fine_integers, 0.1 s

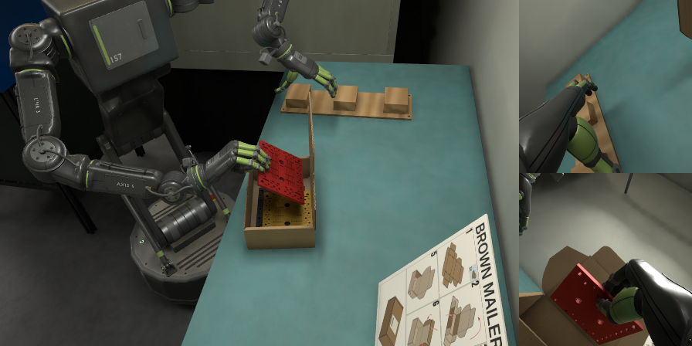R 594 68 1005, 55 74 -38, 3 44 90, 0, tips 17 39 123, 21 55 126, 3 52 125, -12 49 121, -27 49 109. L 413 364 959, 0 -1 -100, -79 -61 1, 96, tips 15 36 106, 21 -130 107, 4 -130 108, -12 -131 105, -30 -124 85. Base. Camera 1219 -333 1690, -61 38 -69, 61 78 -11
59421,6834,100493,4507,22369,13767,0,1657,3909,12292,2082,5535,12616,312,5220,12473,-1222,4930,12098,-2715,4914,10850,41280,36361,95920,28119,-13845,-22,9600,1479,3638,10643,2117,-12973,10684,395,-12999,10796,-1247,-13096,10457,-3034,-12408,8458,0,0,0

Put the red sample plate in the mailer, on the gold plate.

60829,6891,100042,4645,23113,13024,0,1357,7509,10292,1882,2535,10916,451,4159,11857,-1142,4454,11899,-2615,4814,10850,41280,36363,95966,28125,-13847,-19,9600,1492,3668,10593,2115,-12957,10694,396,-12980,10781,-1242,-13077,10486,-3057,-12492,8328,0,-2,1
